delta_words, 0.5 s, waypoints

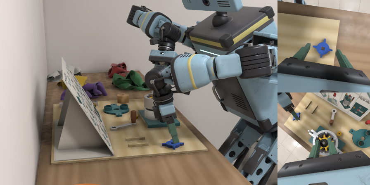R 76 359 1584, -25 87 -43, -86 0 51, 26. L 115 486 1298, 26 96 1, 6 0 -100, 86. Base. Camera 536, 0 25 97, 100 1 0

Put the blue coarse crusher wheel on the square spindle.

R down 44 tipaway 0 close 26 L right 2 down 22 away 2 B500500500
